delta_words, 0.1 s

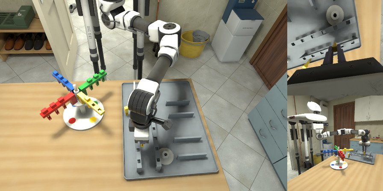R 33 649 314, 7 100 -2, -3 -2 -100, 14. Base. Camera 761, 4 78 63, 100 -5 0

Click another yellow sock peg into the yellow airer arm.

R left 9 up 51 away 4 cw 5 tipleft 1 close 14 B500500500
